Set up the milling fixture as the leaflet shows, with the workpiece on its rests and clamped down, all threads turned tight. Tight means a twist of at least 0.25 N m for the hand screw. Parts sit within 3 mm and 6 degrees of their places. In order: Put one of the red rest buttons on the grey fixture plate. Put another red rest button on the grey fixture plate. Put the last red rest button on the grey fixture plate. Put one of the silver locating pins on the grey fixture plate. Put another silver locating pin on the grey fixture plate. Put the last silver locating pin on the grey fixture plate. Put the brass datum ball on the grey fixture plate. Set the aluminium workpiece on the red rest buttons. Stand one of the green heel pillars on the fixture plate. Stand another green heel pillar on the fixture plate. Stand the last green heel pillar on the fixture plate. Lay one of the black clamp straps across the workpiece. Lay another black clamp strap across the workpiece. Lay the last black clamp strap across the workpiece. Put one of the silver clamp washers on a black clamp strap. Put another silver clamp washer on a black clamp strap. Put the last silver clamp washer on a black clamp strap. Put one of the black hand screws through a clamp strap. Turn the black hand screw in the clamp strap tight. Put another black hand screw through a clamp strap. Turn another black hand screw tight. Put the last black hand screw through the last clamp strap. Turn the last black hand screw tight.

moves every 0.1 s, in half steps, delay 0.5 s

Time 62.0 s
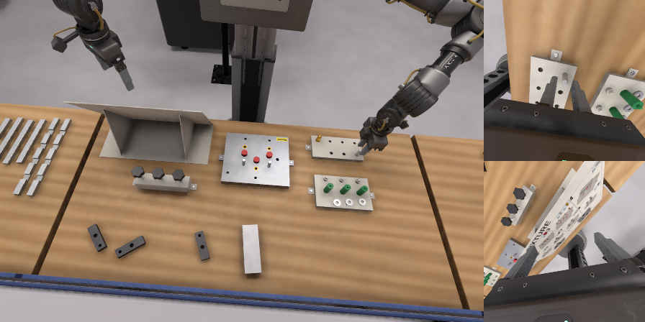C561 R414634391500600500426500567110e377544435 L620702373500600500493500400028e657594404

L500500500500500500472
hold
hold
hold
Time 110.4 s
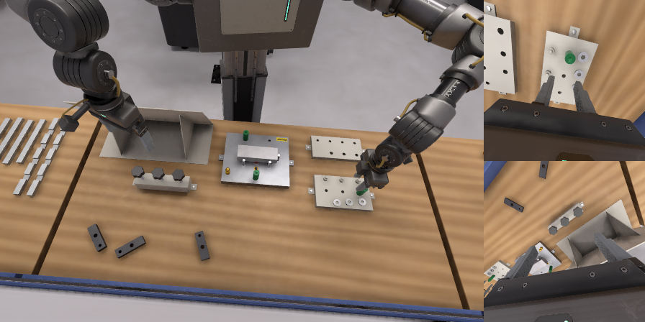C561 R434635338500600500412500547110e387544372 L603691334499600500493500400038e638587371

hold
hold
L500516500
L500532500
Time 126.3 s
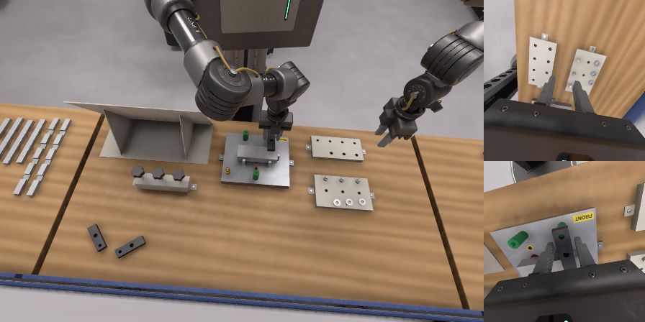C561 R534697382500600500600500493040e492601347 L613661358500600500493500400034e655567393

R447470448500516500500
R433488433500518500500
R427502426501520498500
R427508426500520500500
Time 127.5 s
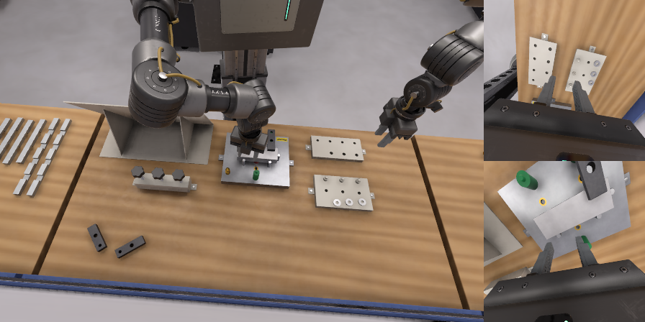C561 R509691356500600500594500467044e461593337 L613661358500600500493500400034e655567393

R405512430500524500500e424498515
R405512428500524500500e429494517
R406512432500522500500e438496518
R406514432498522499500
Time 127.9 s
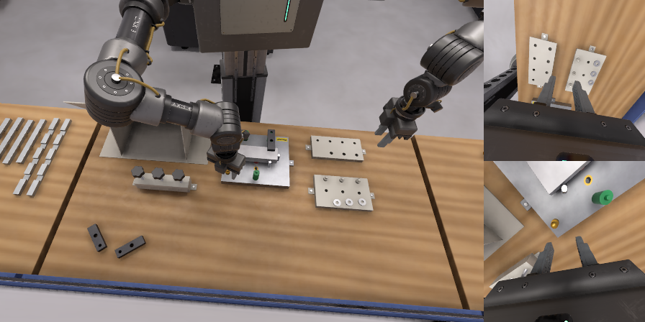C561 R491693341500600500588500453044e441593336 L612661358500600500493500400034e656567394

R404512432497524501500
R404512433499524502500
R404512434500524500500
R404512434500522500500
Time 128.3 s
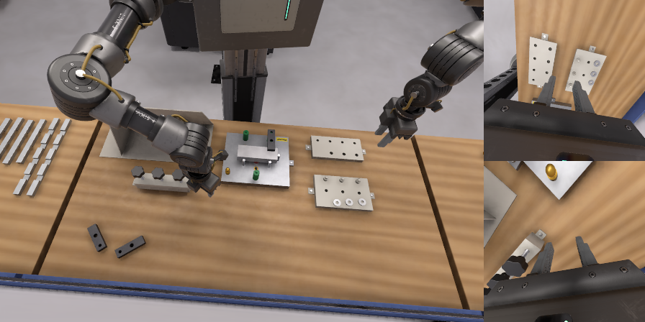C561 R473696326500600501580500439044e425593339 L613661358500600500493500400034e655567393

R404514433498522499500
R404514433497522501500
R404514433499520502500e508514501
R404514433499516502500e523518493
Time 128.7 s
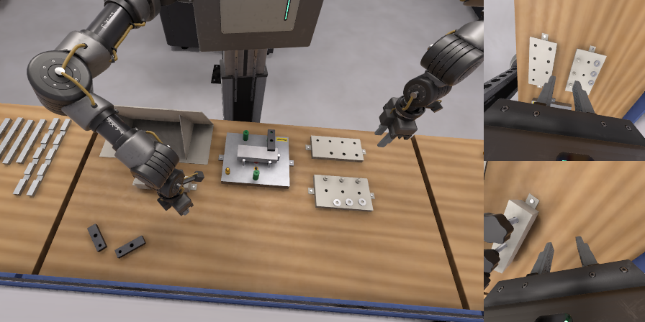C561 R454698313500600501569500428044e415594342 L612661358500600500493500400034e655567393

R411518438500510500500
R420520443
R436520457e560558490
R460518473e552552496
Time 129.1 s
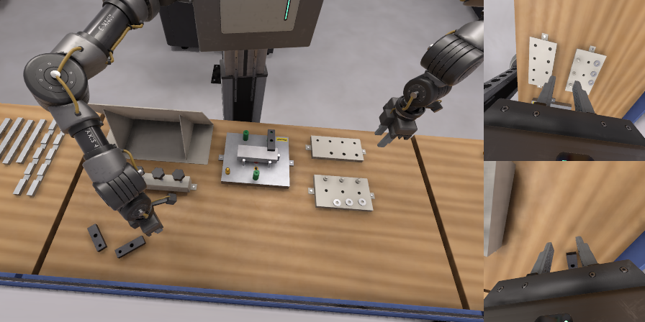C561 R435701299500600500557500418044e410596344 L612661358500600500493500400034e655567393

R481516488e536538499
R492510493e521522500
Re510510501
hold
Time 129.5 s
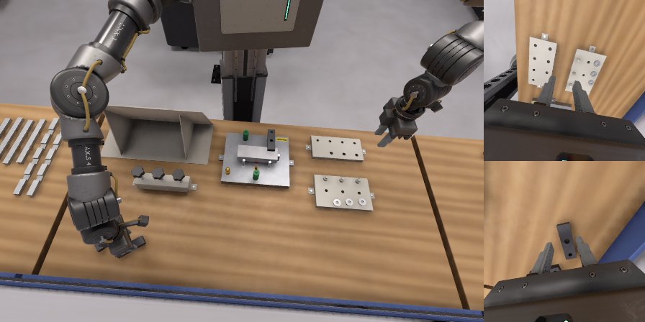C561 R418705287501600501552500415044e417602342 L612661358500600500493500400034e655567393

hold
hold
hold
R501516498
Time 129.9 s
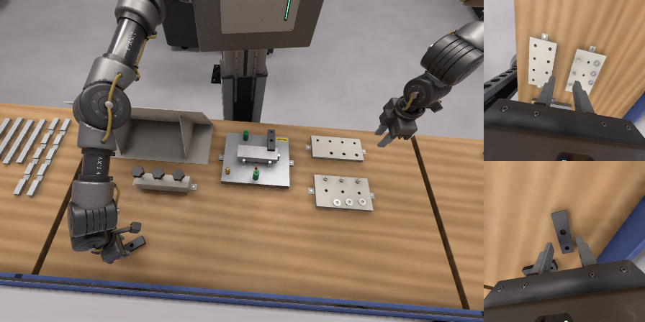C561 R414707285501600501552500415044e425610342 L613661358500600500493500400034e655567393

R501532498
R502538501
R501526498
R500514500
hold
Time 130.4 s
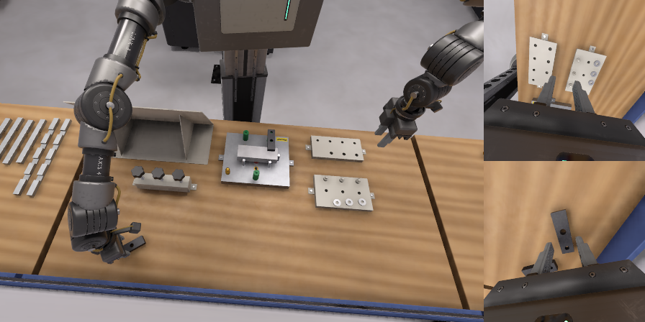C561 R414707284501600500552500415044e426611342 L613661358500600500493500400034e655567393

hold
R500500500500500500460
R500502500500500500460
R500502500500500500460
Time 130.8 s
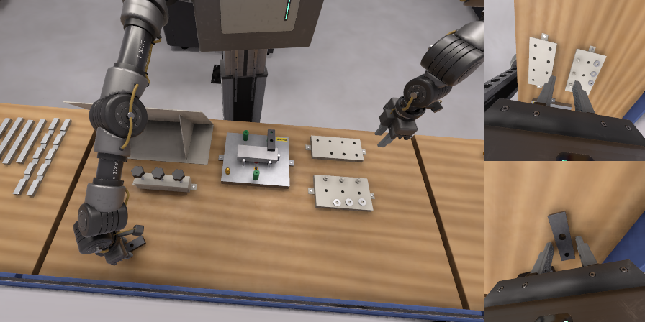C561 R414714284500600501552500415044e431619343 L613661358500600500493500400034e655567393

R500500500500500500462
hold
hold
hold
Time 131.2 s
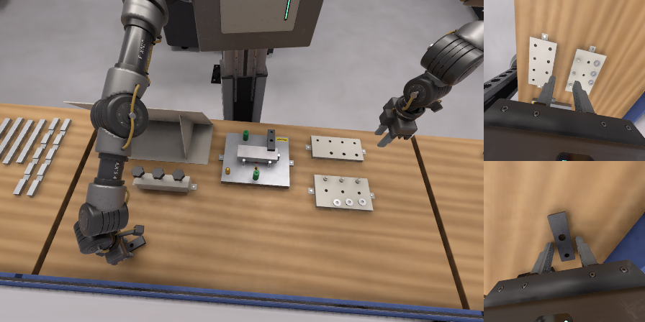C561 R414714284500600500552500415044e432619343 L612661358500600500493500400034e655567393

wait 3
R508484507498496499500
R524468518500490500500
R548456532500482500500
R568456543502476501500e410444513
R583458550500474500500
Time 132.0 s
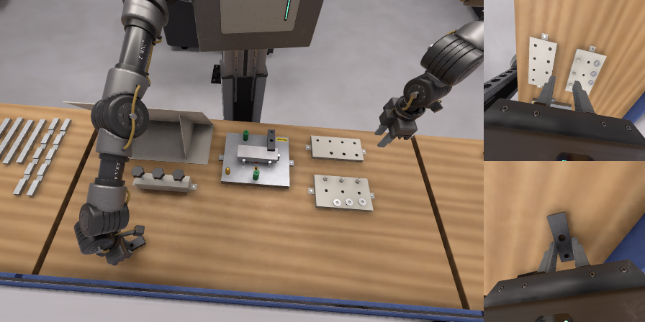C561 R414714284500600501552500415028e432620343 L613661358500600500493500400034e655567393

R597464556501470498500
R604472563501470498500
R605478565501470498500
R607478566501470498500
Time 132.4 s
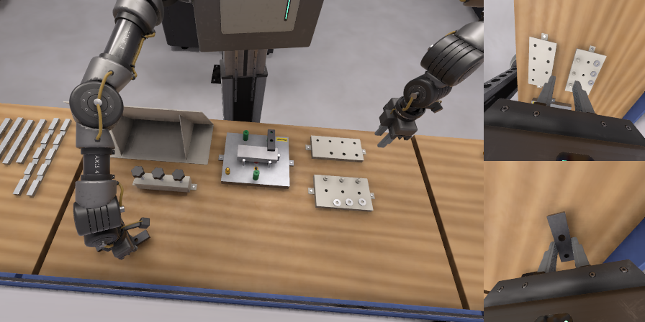C561 R420709289500600500559500419028e422611343 L612661358500600500493500400034e655567393

R606480568503468499500e518488491
R605480565502468501500e535482482
R606482568502468501500e545482479
R605480565500470500500
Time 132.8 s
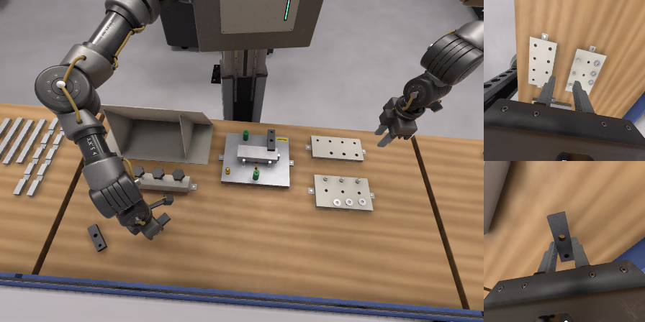C561 R438703300500600500574500432028e411605345 L612661358500600500493500400034e655567393

R605480565501470498500
R605480565501470498500
R605480567502468501500
R605480565502468501500e586490479
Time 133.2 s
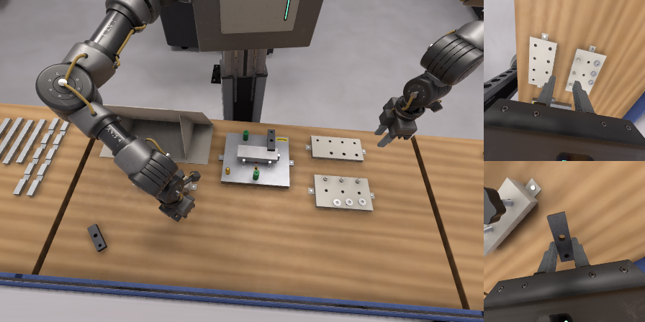C561 R459699313500600500586500450028e414602344 L612661358500600500493500400034e655567393

R604480563500470500500e594484482
R607480566500472500500e604476485
R603482566500478500500e606470490
R599486563500486500500e608480497
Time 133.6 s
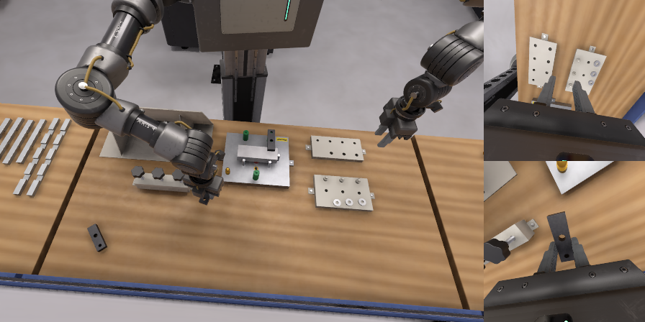C561 R479696326500600500595500469028e424601340 L612661358500600500493500400034e655567393

R592490559e597496504
R575498547e577508508
R549504530503500499500e548510507
R524508516
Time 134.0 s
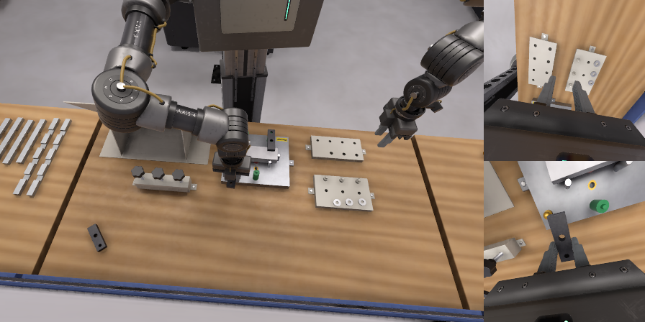C561 R500692339500600500599500488028e443598336 L613661358500600500493500400034e655567393

R510506507
hold
hold
hold
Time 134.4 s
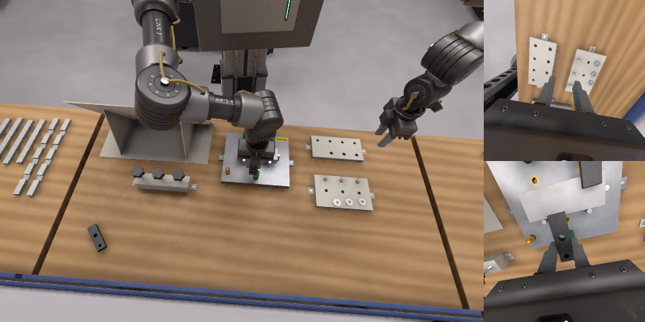C561 R517691350500600500600500492028e462597337 L613661358500600500493500400034e655567393

R502508501
R502518501500498500500
R499524502
R499520502
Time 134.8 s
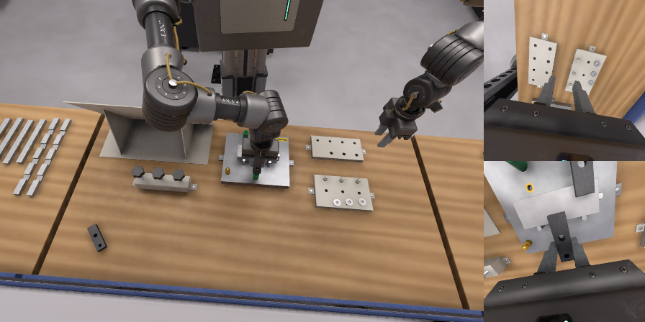C561 R519692351500600501600500492028e466598338 L612661358500600500493500400034e655567393

hold
hold
hold
R500500500500500500512
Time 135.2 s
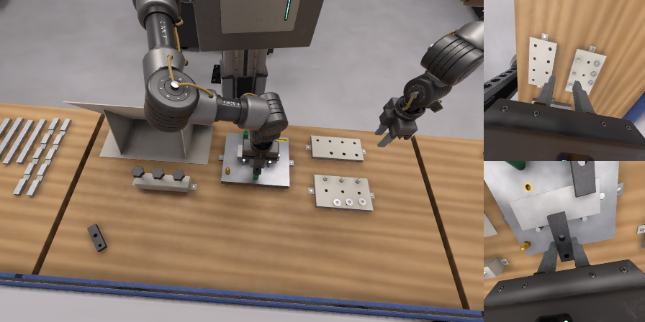C561 R519695351500600501600500493028e466600338 L613661358500600500493500400034e655567393

hold
hold
hold
hold
hold
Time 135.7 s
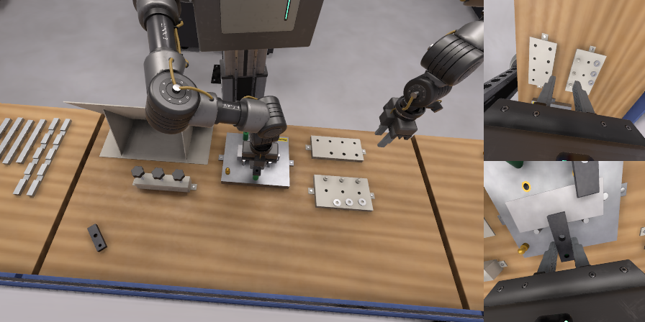C561 R519697351500600500600500493028e466602338 L613661358500600500493500400034e655567393

R500490500500500500504
R500474500
R485462493498498499500
R461462483500492500500
R432474470500486500500
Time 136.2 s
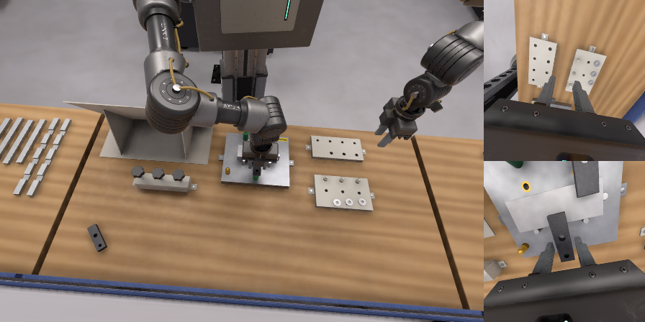C561 R519697351500600501600500493040e466602338 L613661358500600500493500400034e655567393

R410488461500484500500
R397500454500482500500
R393506453500482500500e399484501
R393510453500482500500
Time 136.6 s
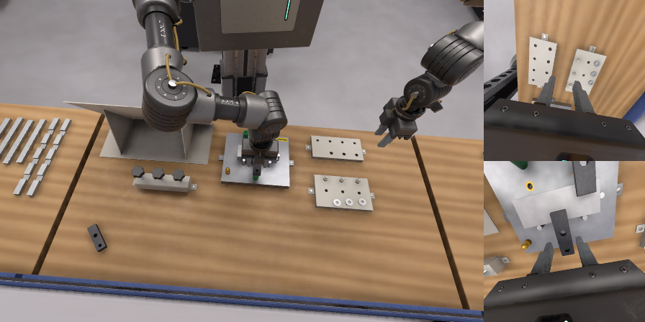C561 R518692351500600500600500494044e465599338 L613661358500600500493500400034e655567393

R395512454500482500500
R398514453500482500500
R394514451500482500500
R396514452500482500500
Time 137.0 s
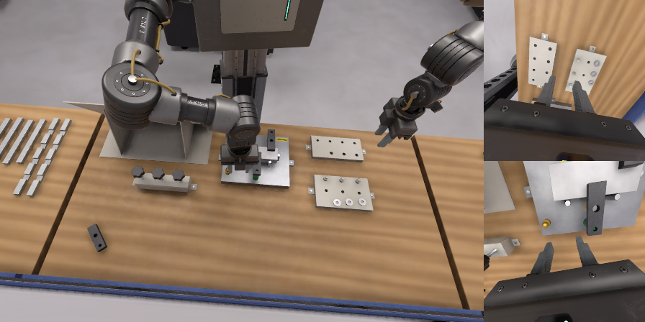C561 R500690342500600500600500506044e449594336 L612661358500600500493500400034e655567393

R394514451500482500500e425490524
R395514454499480502500
R394512451499480502500
R397512454500482500500
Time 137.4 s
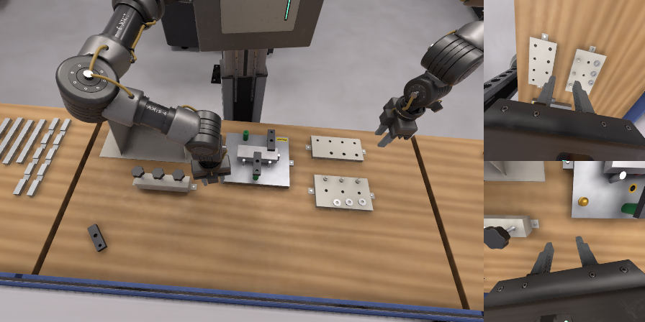C561 R480692333500600500598500518044e429593338 L613661358500600500493500400034e656567393

R394512451500482500500
R394514451498482499500
R396514452498482499500
R395514454500482500500e477500512
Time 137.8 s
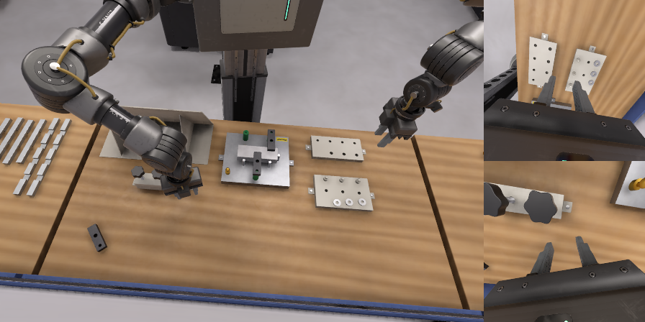C561 R459695323500600500595500531044e414591342 L612661358500600500493500400034e655567393

R397514454499480502500e484506512
R396512452499480502500e486520512
R398514453498482499500e492524506
R394516451500486500500e506534502
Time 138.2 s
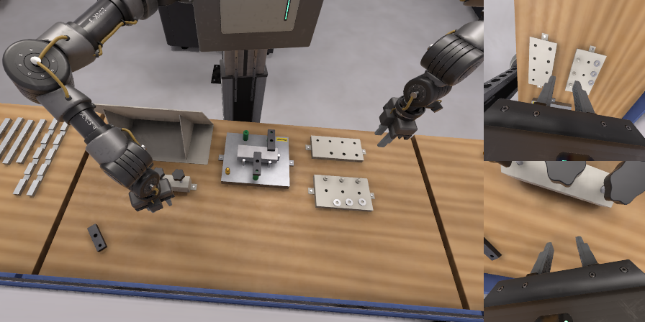C561 R438698313500600500590500543044e404591347 L612661358500600500493500400034e655567393

R394516451499490502500
R401520456
R412522461
R432522470e564570483
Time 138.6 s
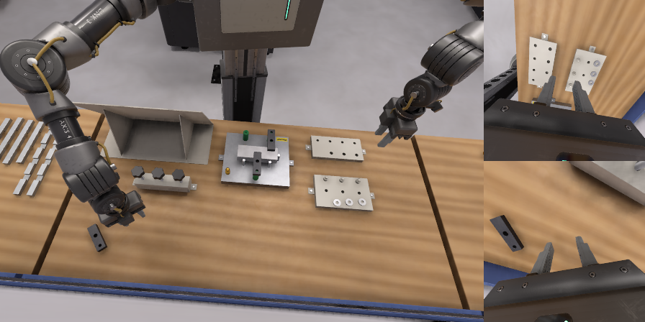C561 R418700304500600500584500554044e400593349 L613661358500600500493500400034e655567393

R460520481e558564489
R480516489e542548494
R492508493e523526499
Re510512501
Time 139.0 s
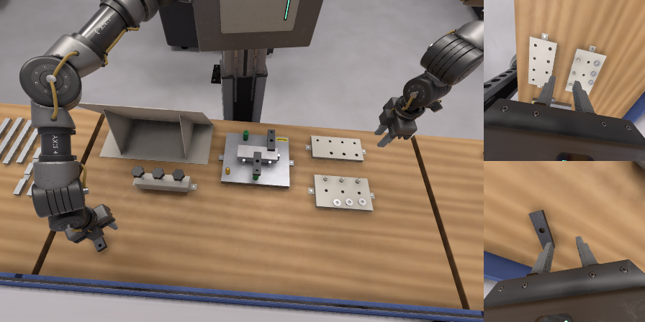C561 R398704294500600501581500559044e404600348 L612661358500600500493500400034e655567393

R499500497
R498502499500500500500
hold
R500500500
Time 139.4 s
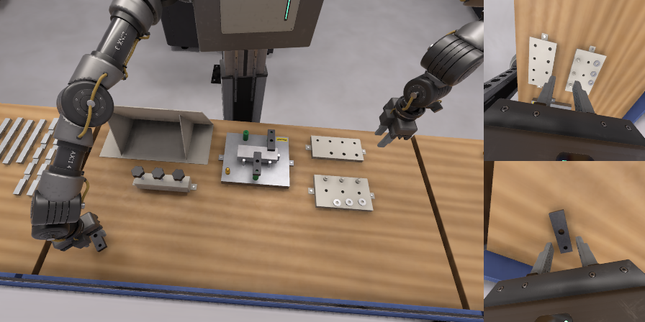C561 R390707291500600500581500559044e414612346 L613661358500600500493500400034e655567393

R502502501
R501516503
R501530503
R499536502
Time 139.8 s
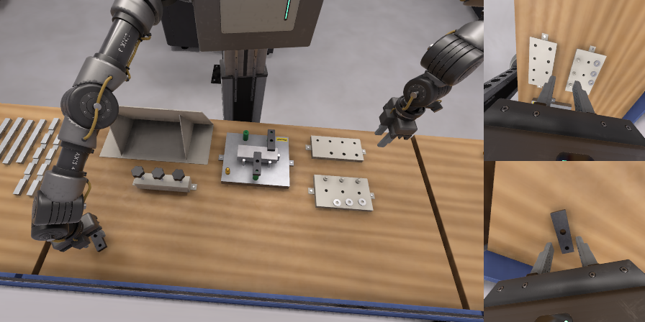C561 R390708290500600500581500559044e416614346 L612661358500600500493500400034e655567393

R501526498
R500516500
hold
hold
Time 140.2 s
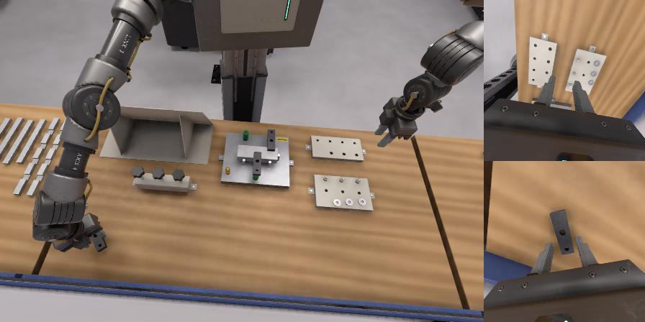C561 R390709290500600500581500559044e417615346 L613661358500600500493500400034e655567393

R500498500498500499460
R498500499498500499460
R498500499500500500460
R500500500502500501460
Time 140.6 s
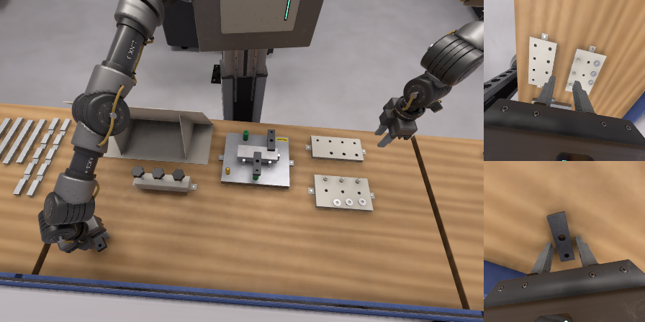C561 R390714290500600501581500559044e419621347 L612661358500600500493500400034e655567393

R500498500500500500472
hold
hold
hold
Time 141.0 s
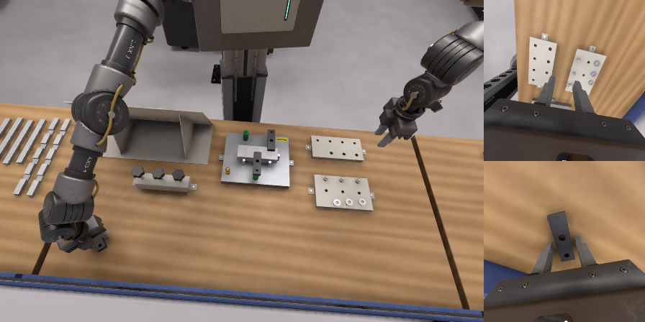C561 R390714290500600500581500559034e419621347 L613661358500600500493500400034e655567393

R511484506500492500500
R525470512500482500500e471448491
R546464519502472501500e445432501
R561464526503468499500e426444516
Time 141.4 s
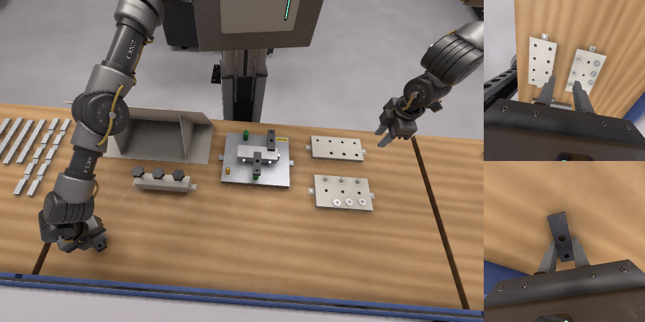C561 R390714290500600500581500559028e419621347 L613661358500600500493500400034e655567393

R569466526501464498500e425456524
R582468533500458500500
R599474540500450500500
R612478544500446500500
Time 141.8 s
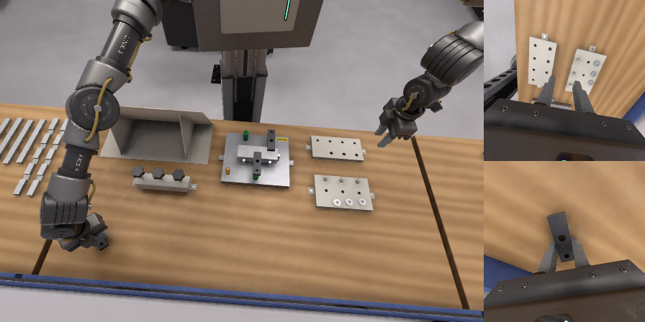C561 R393711292500600499576501565028e416616347 L612661358500600500493500400034e655567393

R616482545501446498500
R616484545503446499500
R613486547503446499500
R614486545500444500500
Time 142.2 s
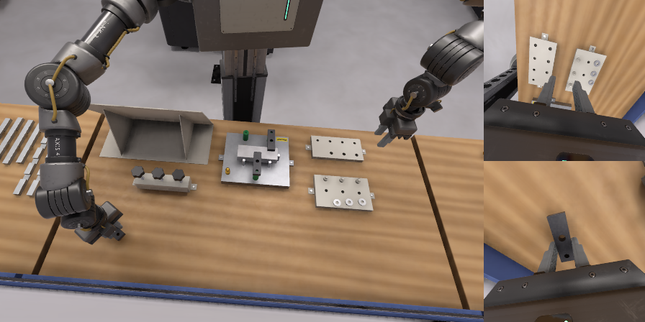C561 R407706298499600500557501582028e402607350 L612661358500600500493500400034e655567393

R614486545500444500500
R615484547500444500500
R615484547502446501500e556488470
R613484547500446500500e565482466
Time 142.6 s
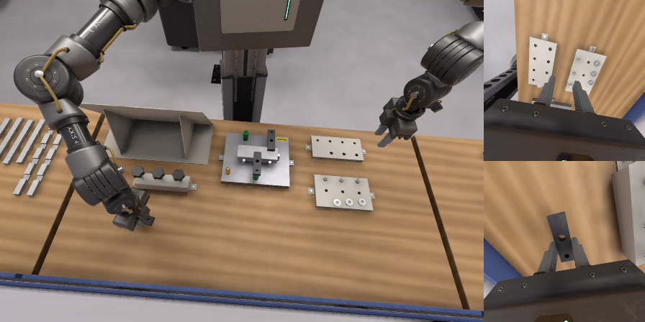C561 R429702307500600500522500597028e400603351 L613661358500600500493500400034e655567393

R612484550501446498500
R608484556501446498500
R604484561502446501500
R601484566500446500500
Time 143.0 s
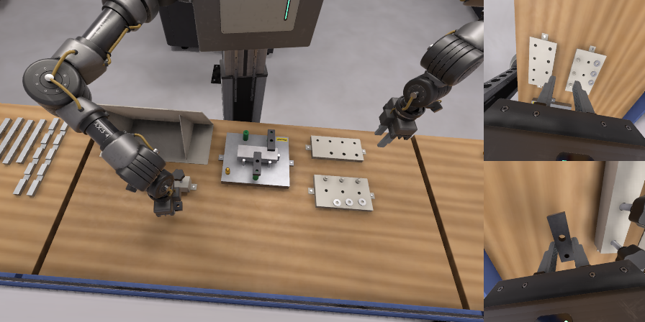C561 R451700316500600499484501599028e406602347 L612661358500600500493500400034e655567393

R599484572500444500500
R593484578500446500500
R588482587502444501500
R575482593500446500500e587488490
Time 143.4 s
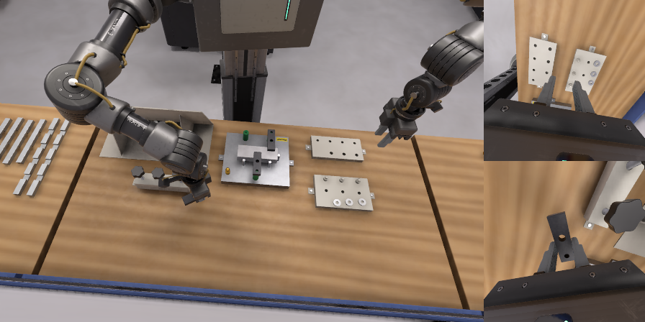C561 R473697326500600499450501586028e419599341 L613661358500600500493500400034e655567393

R565484599500446500500e592482494
R550486594500452500500
R536488585502458501500e573490502
R524488577502464501500e568476503
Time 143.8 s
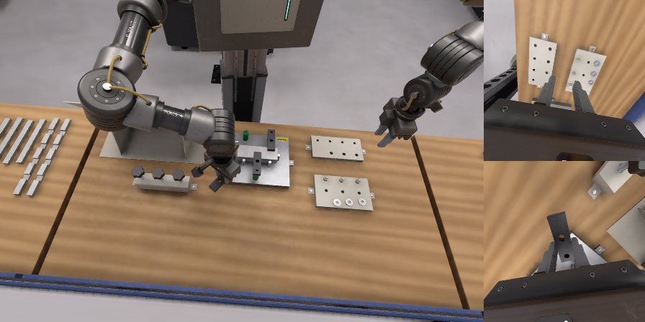C561 R492694341500600499421500561028e436599337 L613661358500600500493500400034e655567393

R519490573500466500500e568478505
R517494579500474500500e568494509
R518498588500482500500e575512516
R517504573500490500500e563516514
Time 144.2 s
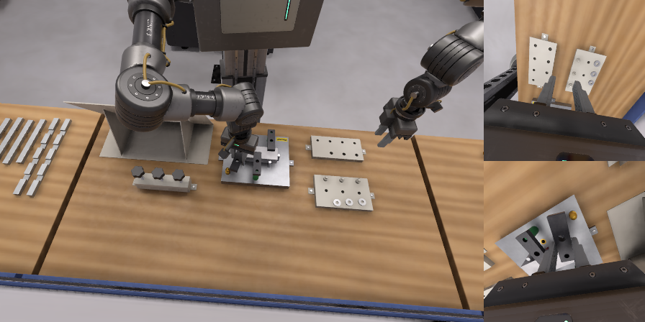C561 R504691360500600499405500531028e453597336 L613661358500600500493500400034e655567393

R511510545e544518514
R504510520
R501506509
R499502504
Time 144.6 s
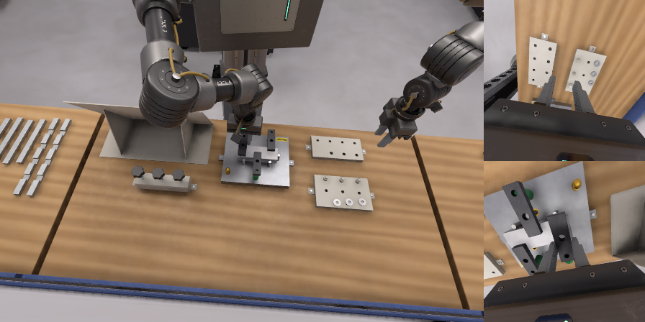C561 R508690375500600500401500510028e466594337 L612661358500600500493500400034e655567393

hold
hold
hold
hold
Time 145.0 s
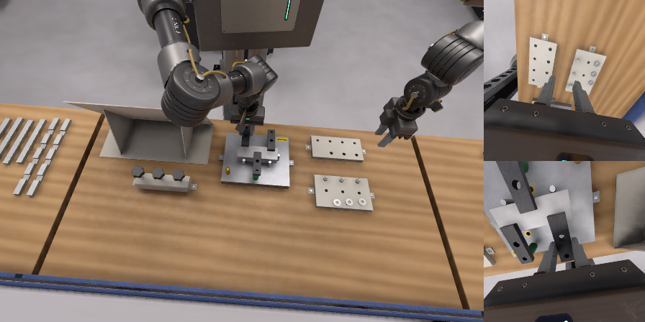C561 R510692383500600499400500507028e476597340 L613661358500600500493500400034e655567393

R500510500
R500520500
R499524502
R500518500
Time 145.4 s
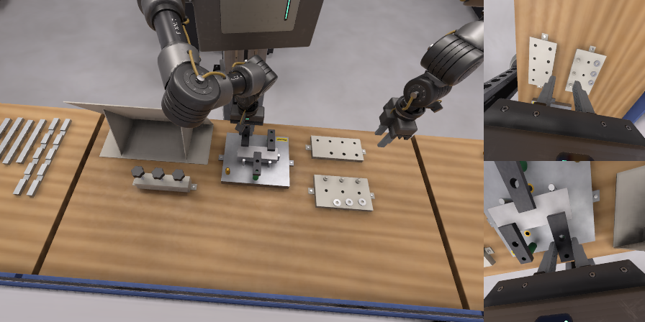C561 R510692384500600499400500507028e476598340 L613661358500600500493500400034e655567393

R500510500
hold
hold
hold
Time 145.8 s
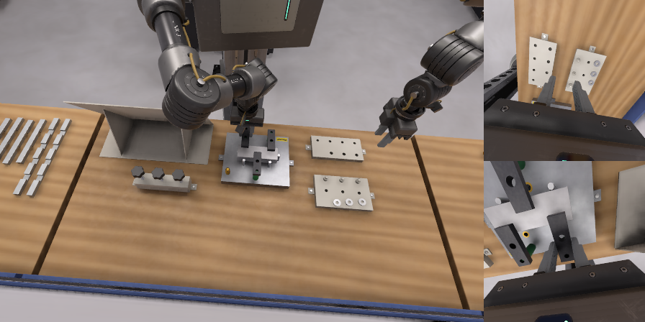C561 R510695384500600500400500507028e476600341 L613661358500600500493500400034e655567393

hold
hold
R500500500
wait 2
R500502500500500500512 L492512487500500500508
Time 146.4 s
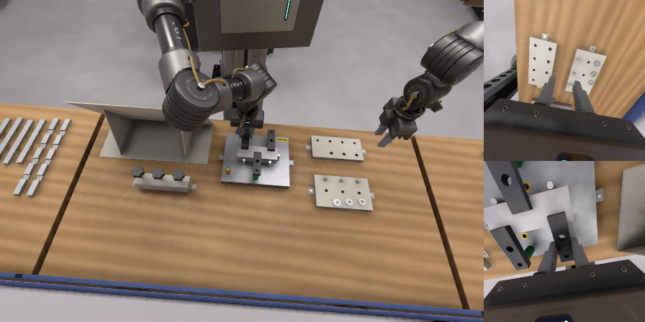C561 R510697384500600500400500507028e476602341 L613661358500600500493500400034e655567393

R500498500 L481528473
R500482500 L469550452
R496462492500502500500 L459564439
R488444471500508500500 L454572428
R480440445500516500500 L452574426e437542429
R471448428500518500500 L452576428
R465460419500518500500 L451576430
R462468414500518500500 L453578430
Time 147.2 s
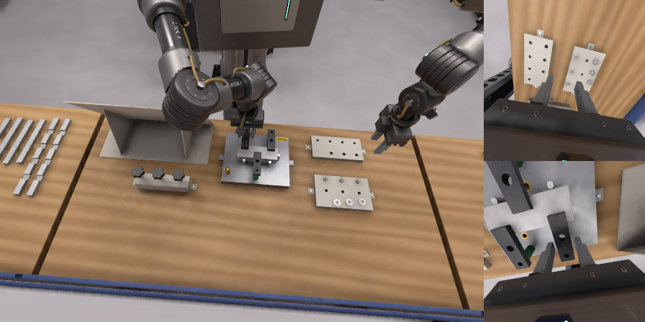C561 R510696384500600500400500507040e476601341 L610666353500600500493500400042e652570387

R458470413500518500500 L457580436
R448468414500520500500e406462499 L466580447
R434466416500520500500e402454504 L473574460
R419464426500522500500e398458511 L485556476
